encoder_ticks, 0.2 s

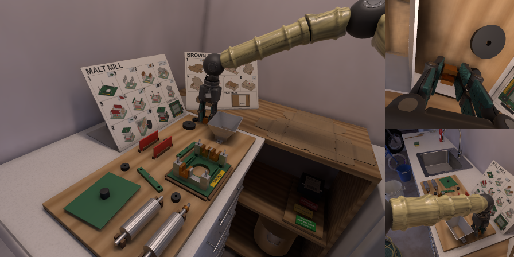R joints 129 39 26 83 -52 -62 105, 840 -438 957, 0 0 -100, 100 3 0, 33. Torso joints 611. Base. Camera 519 312 1363, 40 -77 -50, -86 -50 9
3513,2490,2339,2989,1461,1344,3242,33,611,0,0,2048

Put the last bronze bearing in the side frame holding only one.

3513,2490,2339,2989,1462,1343,3241,0,611,0,0,2048
